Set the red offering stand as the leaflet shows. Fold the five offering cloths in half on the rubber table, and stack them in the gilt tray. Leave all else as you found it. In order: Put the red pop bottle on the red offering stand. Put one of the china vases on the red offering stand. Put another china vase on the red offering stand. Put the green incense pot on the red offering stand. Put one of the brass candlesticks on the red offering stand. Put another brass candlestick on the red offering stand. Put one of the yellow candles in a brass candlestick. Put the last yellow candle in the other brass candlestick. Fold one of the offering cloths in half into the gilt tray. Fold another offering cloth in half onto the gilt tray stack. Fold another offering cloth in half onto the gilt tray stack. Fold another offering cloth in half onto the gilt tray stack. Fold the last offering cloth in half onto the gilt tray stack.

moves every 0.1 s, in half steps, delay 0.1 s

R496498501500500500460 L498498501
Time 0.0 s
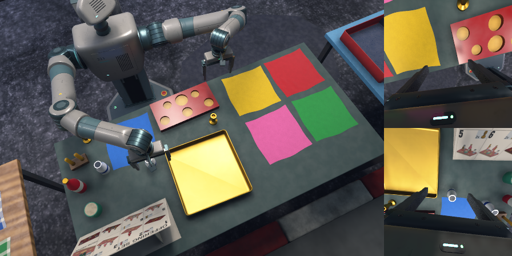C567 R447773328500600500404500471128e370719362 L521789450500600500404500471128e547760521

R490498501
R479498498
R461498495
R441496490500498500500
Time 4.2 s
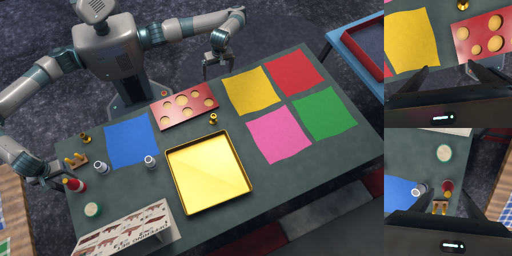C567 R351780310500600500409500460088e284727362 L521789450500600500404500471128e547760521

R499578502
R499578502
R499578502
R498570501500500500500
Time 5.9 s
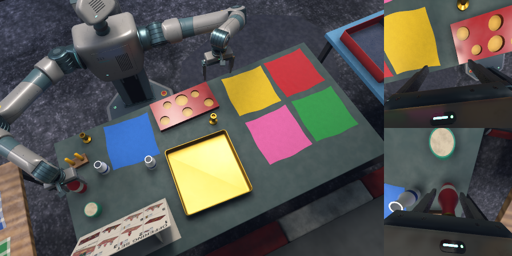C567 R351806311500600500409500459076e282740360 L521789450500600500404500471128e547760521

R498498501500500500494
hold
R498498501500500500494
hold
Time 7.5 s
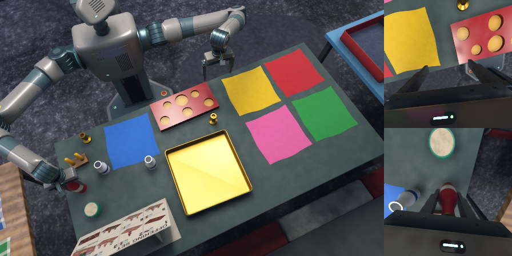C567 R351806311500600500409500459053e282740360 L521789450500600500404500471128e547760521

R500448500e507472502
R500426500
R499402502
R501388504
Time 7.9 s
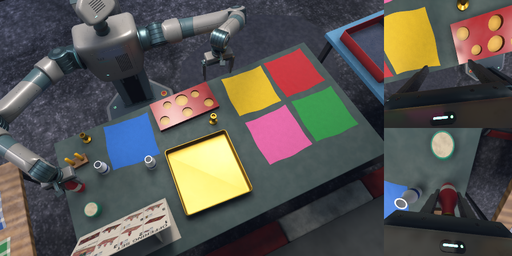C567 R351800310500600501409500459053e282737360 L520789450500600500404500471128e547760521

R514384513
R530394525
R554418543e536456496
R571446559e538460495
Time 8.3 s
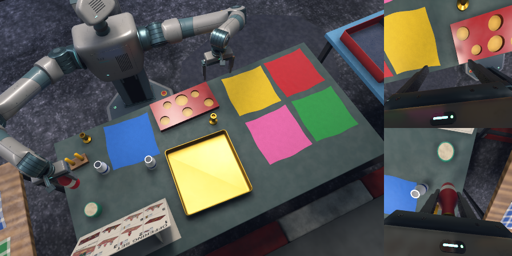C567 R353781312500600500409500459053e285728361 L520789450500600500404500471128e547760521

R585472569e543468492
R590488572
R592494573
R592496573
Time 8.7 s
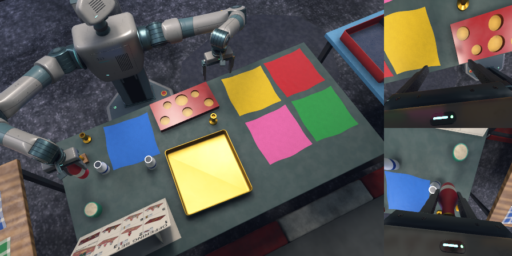C567 R367774323499600500409499459053e292722360 L521789450500600500404500471128e547760521

R592496573
R592496573e565480487
R592496573e568478491
R590496574499498498500e572478492
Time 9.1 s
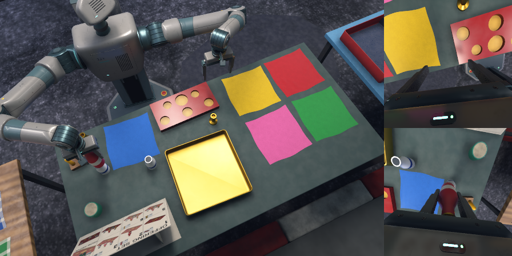C567 R383774335499600500409499460053e302720357 L521789450500600500404500471128e547760521

R590496574e577482492
R590496574e581482493
R590496574e586482496
R592496573e589482499
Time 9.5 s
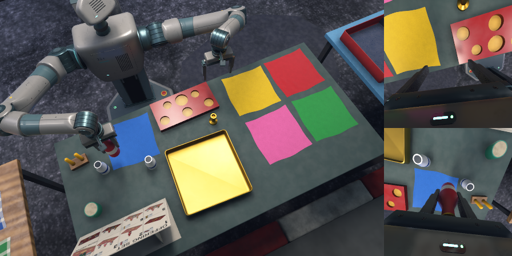C567 R397774346499600500409499459053e316716356 L521789450500600500404500471128e547760521

R592496573e592484502
R592496573e593484506
R590494572e595484510
R590496572e596484516
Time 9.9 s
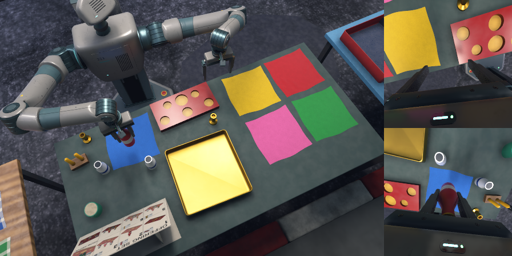C567 R414774358499600500409499459053e331712356 L521789450500600500404500471128e547760521

R590496572e599486519
R590496574e600488523
R592496573e601490527
R590496574e601492531
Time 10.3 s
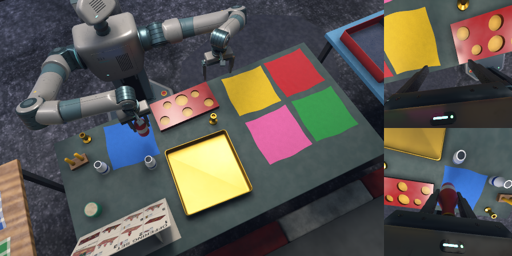C567 R432774372499600500409499459053e349709359 L521789450500600500404500471128e547760521

R590498574e599496534
R590500572e598498538
R590506572e600502542
R590514572e598506544
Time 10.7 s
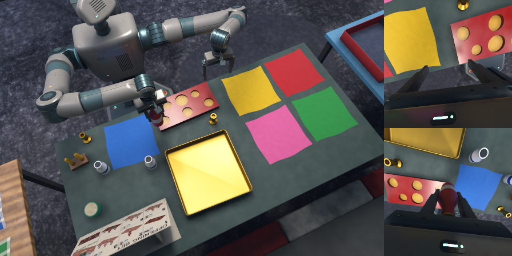C567 R449775385499600500409499459053e366708365 L521789450500600500404500471128e547759521

R588520572e597512547
R585526571e595518549
R583532570e592524551
R580540566e587528550
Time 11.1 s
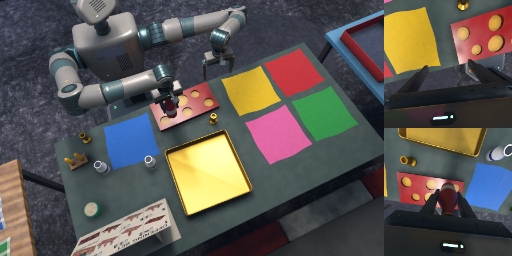C567 R465778397499600500409499459053e383709373 L521789450500600500404500471128e547759521

R564548554e572532540
R545554541e553536526
R523550522e532534511
R509540510e518526503
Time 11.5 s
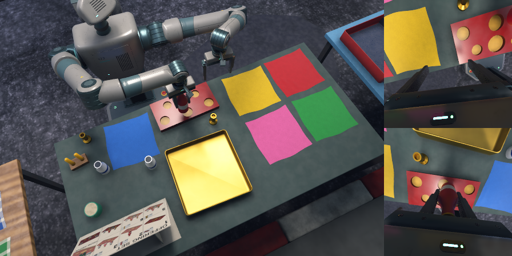C567 R476786406499600500409499459053e396714380 L521789450500600500404500471128e547759521

R499522502e506516498
Re504506501
hold
hold
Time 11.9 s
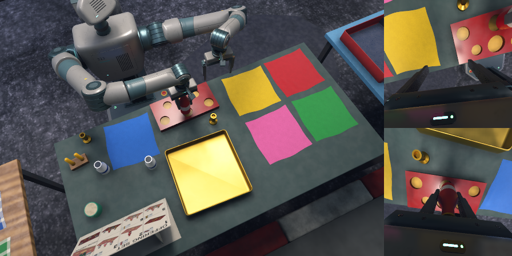C567 R478793408500600500409500459053e398718381 L521789450500600500404500471128e547759521

hold
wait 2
R496494499
hold
hold
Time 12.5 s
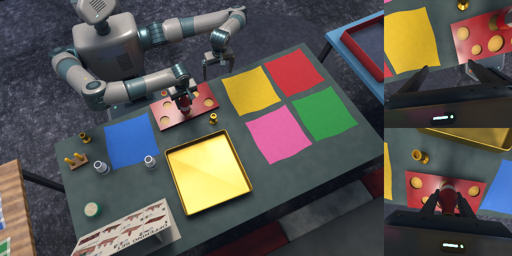C567 R478793408500600500409500459053e398717381 L521789450500600500404500471128e547759521

hold
R499498502
R501502504
R506508507
R508512506
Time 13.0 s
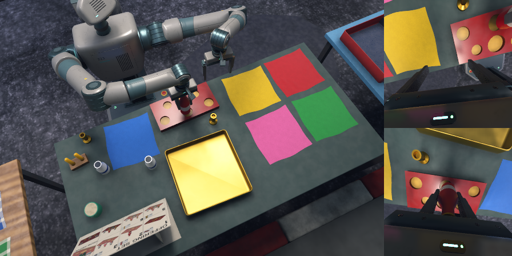C567 R479793408500600500409500459053e398718381 L521789450500600500404500471128e547759521

R508516506
R506516507
R504514505
R499508502
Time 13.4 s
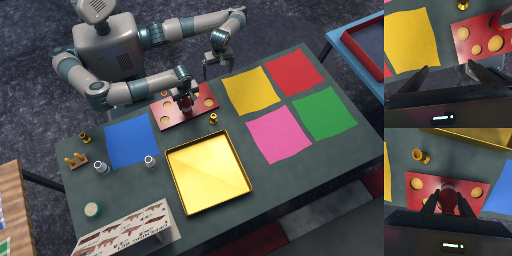C567 R480796409500600500409500459053e400720381 L521789450500600500404500471128e547759521

R498502501
R496498501
hold
hold
hold
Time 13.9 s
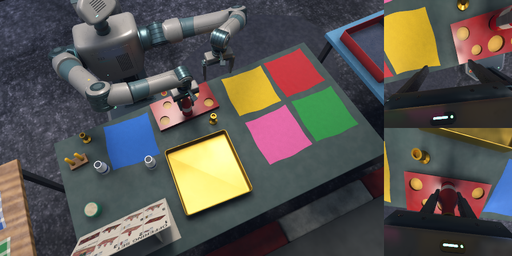C567 R480798409500600500409500459053e400721381 L521789450500600500404500471128e547759521

hold
R498496501
R500498500
R500500500
R498502501
R496504501
R496504501
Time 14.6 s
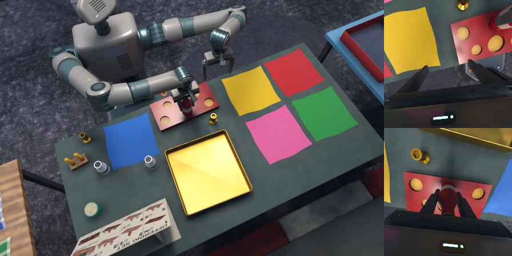C567 R481799409500600500409500459053e401721381 L521789450500600500404500471128e547759521

R496504501
R498504501
R499504502
R499504502
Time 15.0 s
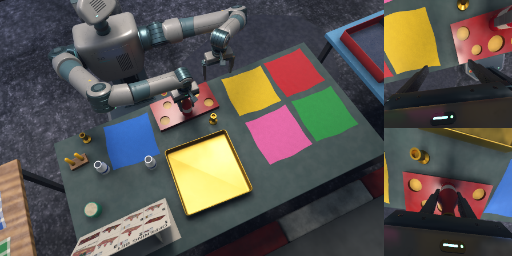C567 R481800409500600500409500459053e401722381 L521789450500600500404500471128e547759521

R497504503
R496504501
R496504501
R498504501
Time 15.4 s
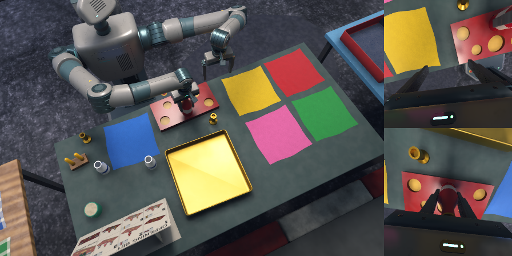C567 R481802409500600500409500459053e401723381 L521789450500600500404500471128e547759521

R498504501
R498508501
R498496501
hold
hold
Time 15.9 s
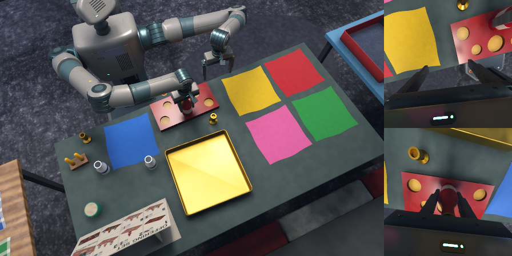C567 R481802409500600500409500459053e401723381 L521789450500600500404500471128e547759521

hold
hold
hold
R496498501499500498529
hold
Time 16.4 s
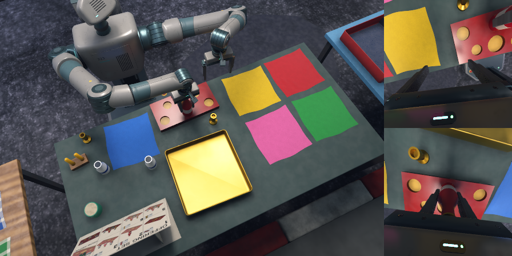C567 R481802409500600500409500459053e401723381 L521789450500600500404500471128e547759521

hold
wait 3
R499494502 L498494501
R499486502e506490505 L498484501e500488500
R499470502e506476505 L498470501e500474500
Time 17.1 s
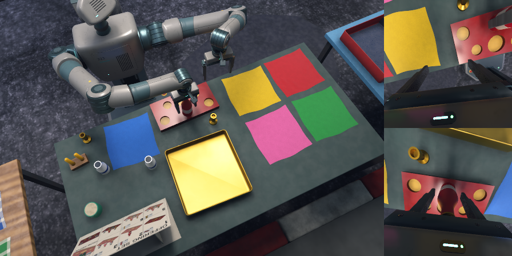C567 R481802409500600500409500459082e401723380 L521789450500600500404500471128e547759521

R498454501e505462503 L497454503e500460500
R496440501e503452503 L497440503e499450498
R496442501e503452503 L496440501e501450498
R496448501e505456503 L496448501e500454500
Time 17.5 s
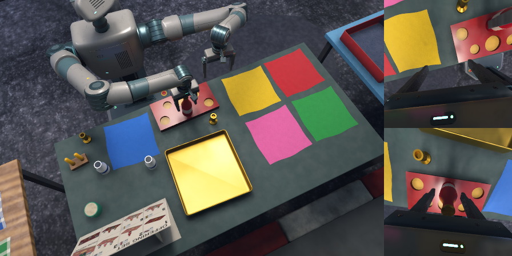C567 R481796409500600500409500459082e401716381 L521784450500600500404500471128e547753520

R498452501e505458503 L498452501e500454500
R498454501e505458503 L498454501e499456502
R498452501e505458503 L498452501e500456500
R496454501e505458503 L496452501e501456502
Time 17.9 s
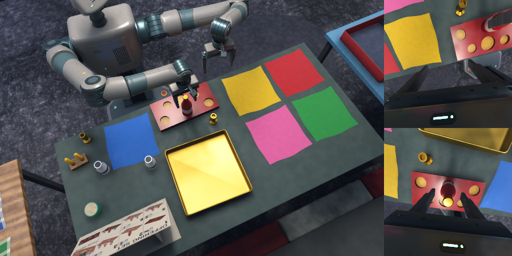C567 R481786409500600500409500459082e400708381 L521773450500600500404500471128e548744520

R496452501e505458503 L497452503e500456500
R496456501e505460503 L497456503e499458502
R496456501e505462503 L498456501e501460502
R499458502e505464503 L498458501e500462500
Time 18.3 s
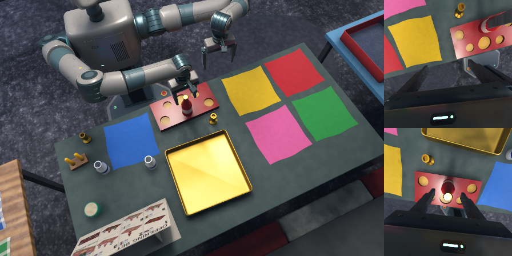C567 R481778409500600500409500459082e400700381 L521766450500600500404500471128e548737520

R498458501e507464502 L498458501e500462500
R498456501e507460502 L496456501e499458502
R496462501e506460500 L497460503e497458505
R497474503500500500500e507472502 L497472503e497470505
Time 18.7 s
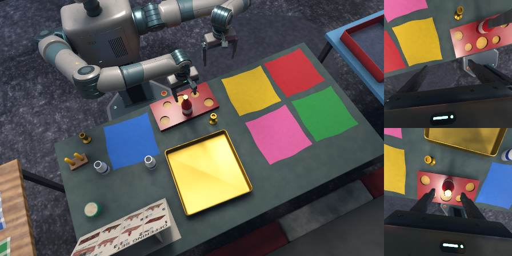C567 R481771409500600500409500459082e400693381 L521758450500600500404500471128e548729520

hold
hold
R498496501
hold
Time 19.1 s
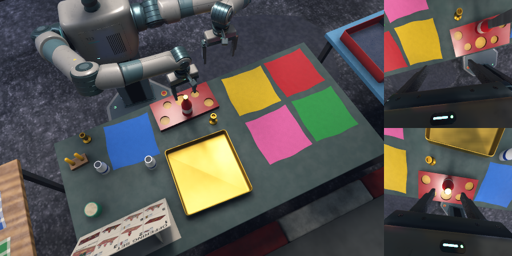C567 R481768409500600500409500459082e401689381 L521755450500600500404500471128e547726521

L496496501
hold
R493498498500500500497
R485498490
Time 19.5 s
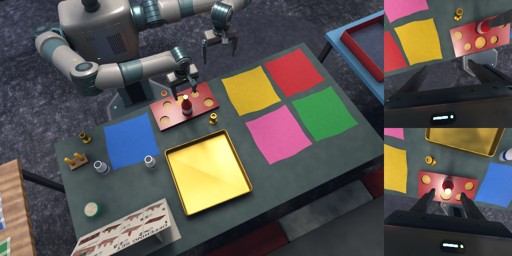C567 R481768409500600500409500459082e401689381 L521755450500600500404500471128e547726521

R471498477
R455496465
R439498453
R425498441
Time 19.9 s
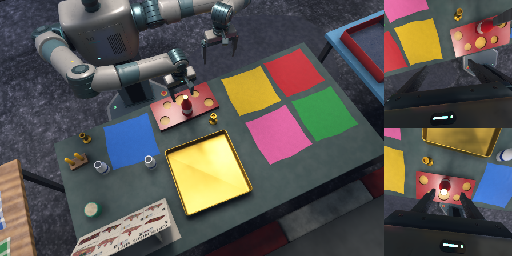C567 R477768406500600500409500459079e397689377 L521755450500600500404500471128e547726521

R416498433
R411498430
R411498430
R411498430e414496456
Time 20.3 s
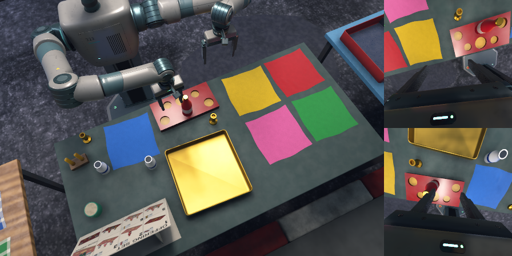C567 R463768394501600500409501459079e383688367 L521755450500600500404500471128e547726521

R411498430
R409500431
R408502433
R408504435
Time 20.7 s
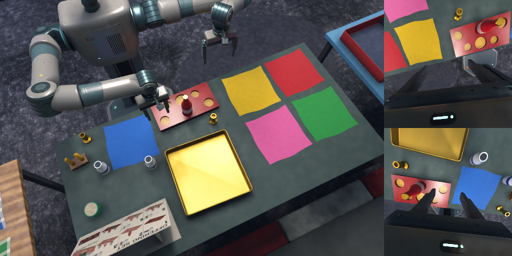C567 R448768382501600500409501459079e366687360 L521755450500600500404500471128e547726521

R406506435e409506472
R406508435e408506477
R405510438
R406510440
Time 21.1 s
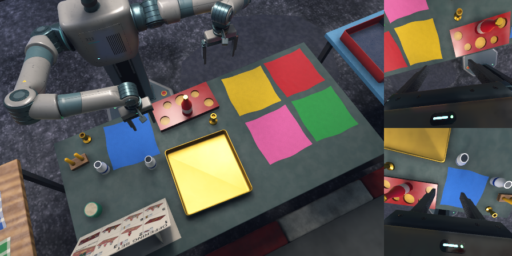C567 R432770370501600500409501459079e349688354 L521755450500600500404500471128e547726521

R406510440
R405510438
R405510438e412510496
R406512440e415512500
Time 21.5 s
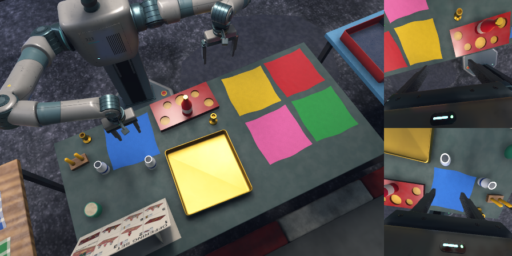C567 R416772359500600500409500459079e332691352 L521755450500600500404500471128e547726521

R407510439
R406512440
R405512438498502501500
R405512438
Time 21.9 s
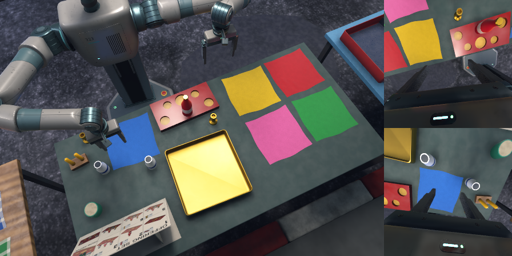C567 R402774350500600500409500459079e316694352 L521755450500600500404500471128e547726521

R407518439e424520512
R411528443e431524512
R423542451e446528509
R444556466e464534504
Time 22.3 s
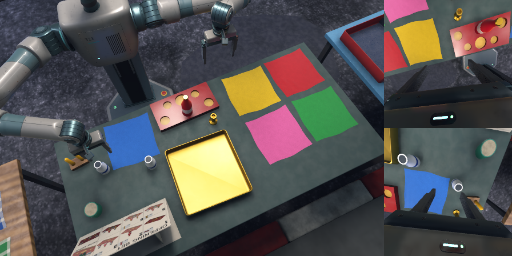C567 R384777338500600500409500459079e301698354 L521755450500600500404500471128e547726521

R467558480
R483548490
R493532498
R498516501500500500500
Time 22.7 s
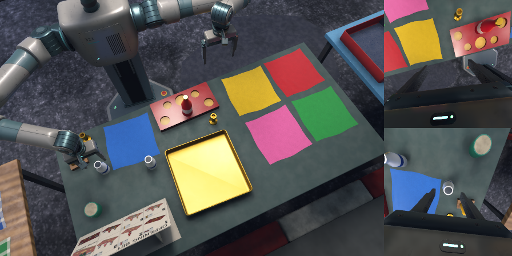C567 R377787333500600500409500459079e296703355 L521755450500600500404500471128e547726521

hold
hold
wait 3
R496506501
R496518501
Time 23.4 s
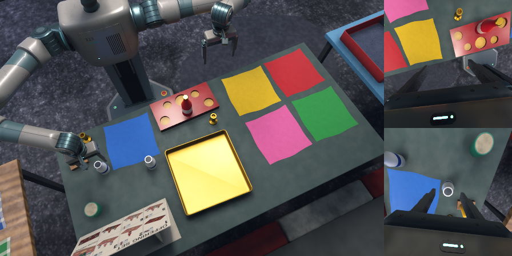C567 R377789333500600500409500459079e296704354 L521755450500600500404500471128e547726521

R496536501
R498550501
R498566501
R499576502
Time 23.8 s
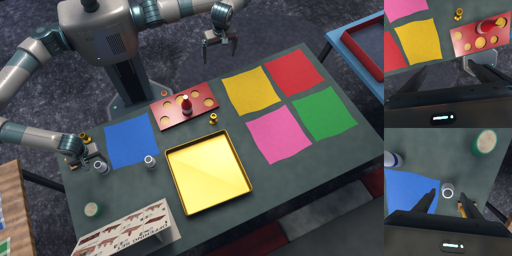C567 R377793333500600500409500459079e297707354 L521755450500600500404500471128e547726521

R499576502e512538492
R499568502
R498550501
R498534501
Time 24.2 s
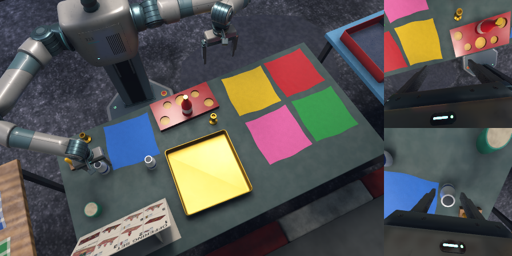C567 R377807333500600500409500459079e298714352 L521755450500600500404500471128e547726521

R498518501
hold
hold
hold
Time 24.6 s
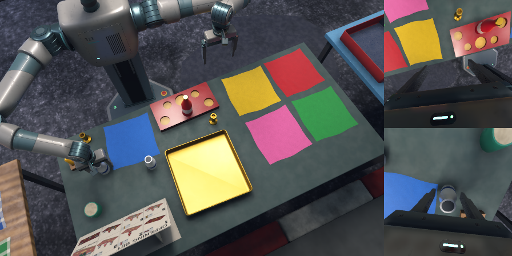C567 R377812333500600500409500459079e299717352 L521755450500600500404500471128e547726521

R498498501500500500495
hold
R498498501500500500495
hold
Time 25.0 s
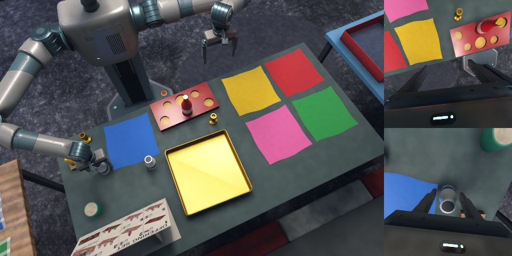C567 R377812333500600500409500459069e299717352 L521755450500600500404500471128e547726521

R497498503500500500495
hold
R499498502500500500495
R498500501
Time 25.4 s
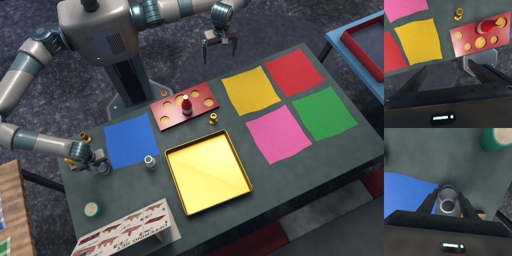C567 R377812333500600500409500459064e299717352 L521755450500600500404500471128e547726521

R498500501500500500495
hold
R498498501499500498495
hold
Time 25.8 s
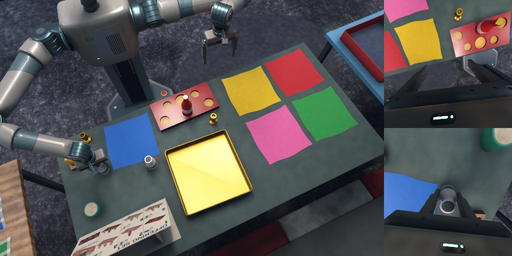C567 R377812333500600500409500459050e299717352 L521755450500600500404500471128e547726521

R498498501500500500495
hold
hold
hold
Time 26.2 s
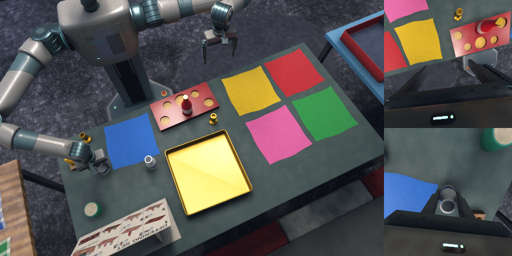C567 R377812333500600500409500459049e299717352 L521755450500600500404500471128e547726521

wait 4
R499486502
R499472502
R499450502
R501432504
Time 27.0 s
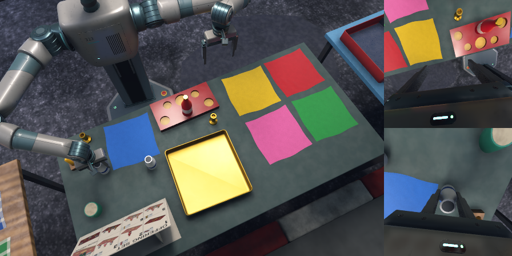C567 R377810333500600500409500459049e299716352 L521755450500600500404500471128e547726521

R513418517
R532416530e516454499
R554436551500500500500e540460493
R571462565e563468488
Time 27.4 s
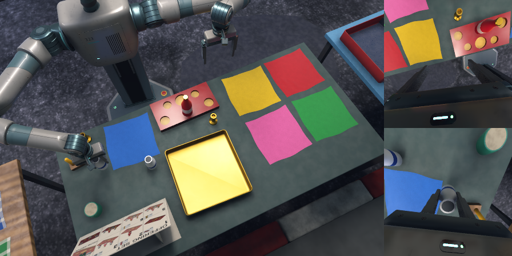C567 R380797336500600500409500459049e299710353 L521755450500600500404500471128e547726521

R580484575500500500500
R584494576
R584496576
R582498576
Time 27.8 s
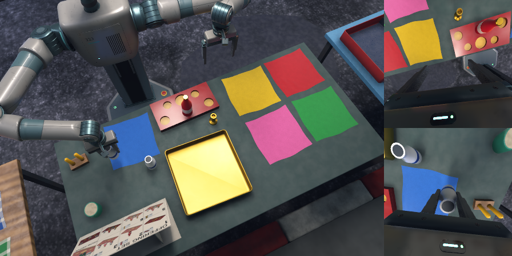C567 R395793348499600500409499460049e311705350 L521755450500600500404500471128e547726521

R582498576
R584498576e594496496
R584498576e598496499
R584498576e603498503
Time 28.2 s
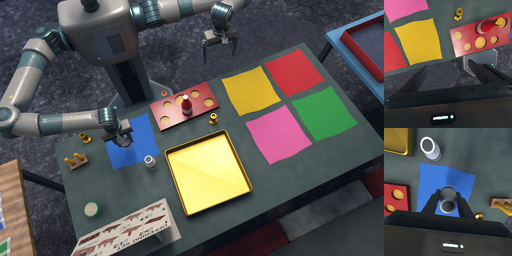C567 R410794361499600500409499460049e326705349 L521755450500600500404500471128e547726521

R584498576e600500507
R582498576499500498500e603502512
R584498576e603502516
R584498576e604504520
